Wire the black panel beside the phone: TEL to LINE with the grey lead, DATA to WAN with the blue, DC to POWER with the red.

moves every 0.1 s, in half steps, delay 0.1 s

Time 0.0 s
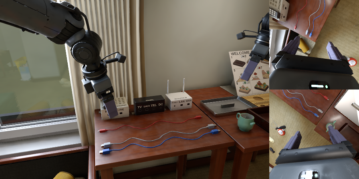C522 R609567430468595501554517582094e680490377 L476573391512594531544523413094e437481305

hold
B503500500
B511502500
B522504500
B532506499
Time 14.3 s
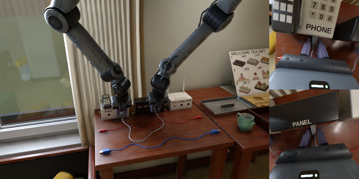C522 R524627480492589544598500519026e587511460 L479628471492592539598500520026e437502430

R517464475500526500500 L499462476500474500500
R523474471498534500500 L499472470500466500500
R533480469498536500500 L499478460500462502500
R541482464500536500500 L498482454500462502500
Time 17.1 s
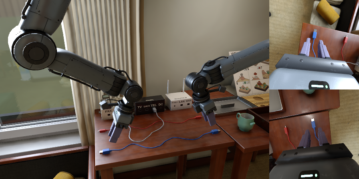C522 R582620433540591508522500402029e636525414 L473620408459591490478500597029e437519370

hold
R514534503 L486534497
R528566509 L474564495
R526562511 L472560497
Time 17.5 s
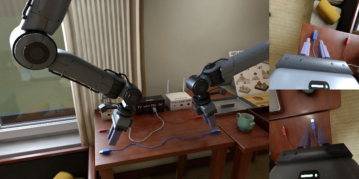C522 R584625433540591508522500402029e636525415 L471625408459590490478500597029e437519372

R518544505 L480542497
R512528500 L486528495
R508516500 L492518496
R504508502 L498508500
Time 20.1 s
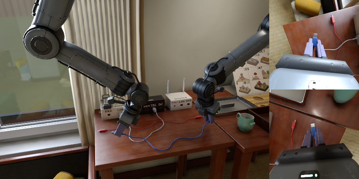C522 R586625446532590531567502426015e636519438 L480621422456589515528498596015e435517394

R492496542504466498500 L552496558500536502500
R490498544504466500500 L552500560500536502500
R490500544502466498500 L554502560502536502500
R490500544502466498500 L554504560502536502500
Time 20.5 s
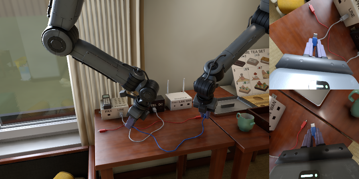C522 R583624455523588541584503446015e633514450 L492621435461588528554498584015e442518408

R488502544502466498500 L552508560502534502500
R490504544502466498500 L550510560502534502500
R488506542502466500500 L550510560500536502500
R490506542504466500500 L546510558500536502500
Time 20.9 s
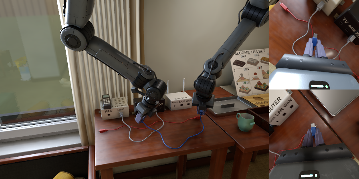C522 R581625465513587547595502470015e627508461 L503623448468586539575498566015e452517421

R490508542504466498500 L542512554502536502500
R487508538502466498500e475482523 L536514551502536502500
R487508536502466498500e487486515 L532514549500536500500
R491508534502466498500e490490512 L528514545500536500500
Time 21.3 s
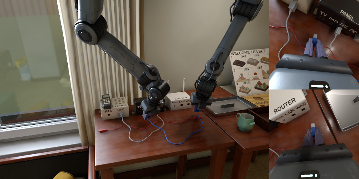C522 R578627474501586551600501496015e620502468 L512626460478585547590499543015e461514431

R491508532504468498500e492492508 L517514539502534502500
R491508524504470500500e496498504 L509512532502530502500
R493506516502482500500e504500500 L505508520500518502500e506494510
R496502510500494500500e508502496 L502504512e498504496
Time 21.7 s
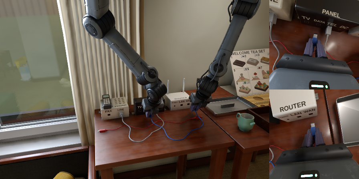C522 R577629480490585552598500519015e618501470 L516628468489585552598500521015e468509439

Re506502496
hold
hold
R499502516486500497500e520492501 L497500518488500496500
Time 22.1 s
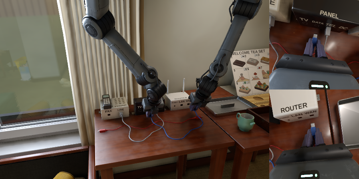C522 R576629481490585552598500520015e619501469 L516629469489585552598500520015e468510438

R495500530472500495500e534486503 L495498532476500495500
R495496536480500497500e526490501 L491496536482500497500
R497498524492500498500e512500496 L495498522492500498500
R498502510e508504494 L496502510
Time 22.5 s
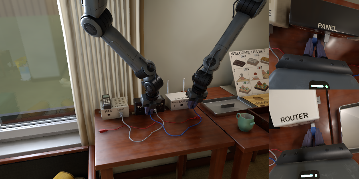C522 R575629487492591540598500520015e624499469 L515628475492591542598500520015e465508440

R497500514e506504494 L497500516
R495498524e504504496 L497498524
R495498526e502504496 L495498526
R493496534e502504498 L493496532
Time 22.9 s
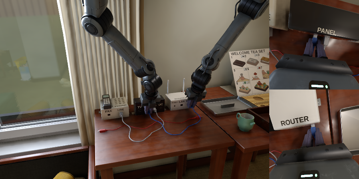C522 R575629489492592539598500520015e625500468 L514629477492591540598500520015e466508440

R493496536e500504498 L491496536
R493496538 L491496538
R493496538
R497498520 L495498518
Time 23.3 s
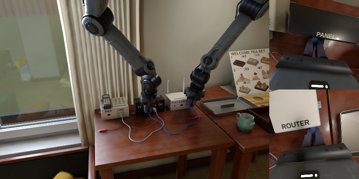C522 R574629491492592538598500520015e626501467 L514629479492592539598500519015e467507441

R498500508 L498500508
R500500500 L500500500
R502500496 L500500496
R502500496 L500500494
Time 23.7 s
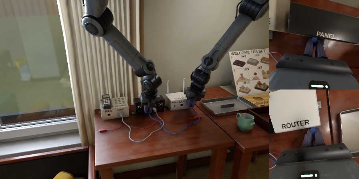C522 R574629491492591540598500520015e626501467 L514629479492591541598500520015e466508441

hold
hold
R502500496500500500511 L500500496500500500511
hold
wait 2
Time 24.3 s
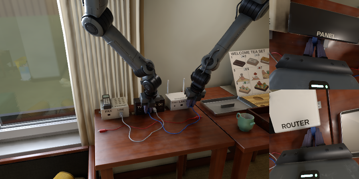C522 R574629491492591540598500520016e626502467 L514629479492591541598500519015e466508440

hold
L500500500
R500488496500502500500 L502488494500498500500
R503466486500506500500 L503464482500494500500
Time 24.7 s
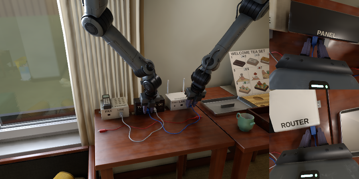C522 R575629490492591540598500520026e627501467 L514629479492591541598500519026e466508440

R505462482500514500500 L499454478500486500500
R503476486500526500500 L493464478500474500500
R501488486500534498500 L483474477500466502500
R501490486500536498500 L475478475500464502500
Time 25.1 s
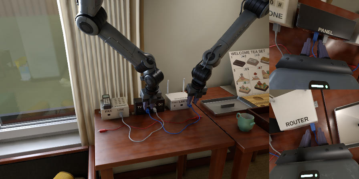C522 R575622487496591540600500509026e631500466 L514621474488591540595500530026e460507439

R499490484500536500500 L467482475500464502500
R499492482500538500500 L461486473500464502500
R497494480500538500500 L457488472500464500500
R495494478500536500500 L451490470500464500500
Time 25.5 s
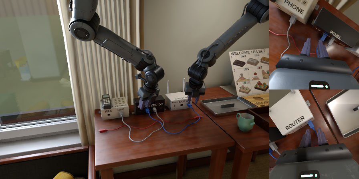C522 R576620484508591540598500480026e632504462 L507616469476591535583501555026e455511432

R495494478502536500500 L447492470502464502500
R497496476502536498500 L445496470502464502500
R497498476500536498500 L443498468500464502500
R495498476500536500500 L441500468500464502500
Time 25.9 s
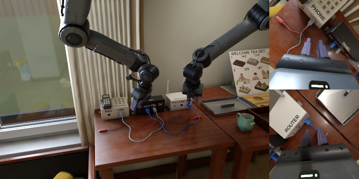C522 R575619479519591537589500454026e631511454 L495614462467590528565500576026e448515422

R495498476500536500500 L443502470500464502500
R495498476500536500500 L443504470500466500500
R495498476500536500500 L445506470500466500500
R495500478500536500500 L447508472500464502500
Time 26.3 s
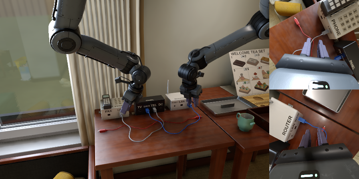C522 R574618474528591530573500431026e629519445 L483615455460590518542501591026e443517411

R497502480500536498500 L453508476500464502500
R497502482500536498500 L455508478502464502500
R495502482500536500500 L457510480502464502500
R499502484502538500500 L463512481500464500500
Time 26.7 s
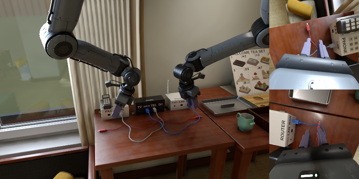C522 R573619469536591520551499414026e624525435 L472616450456590506515500599026e441520402

R502502488502536500500 L475512487500464500500
R500504492500536500500 L484510489500464502500
R500504496500528500500 L492508492500474502500
L494506496500488500500
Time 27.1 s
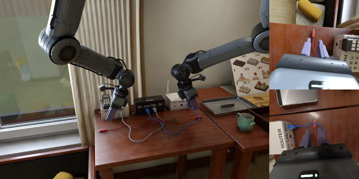C522 R573619466540591510524500403026e620528427 L465619446456589494487500599026e445523396

hold
R500500500500500500500
hold
L500500500
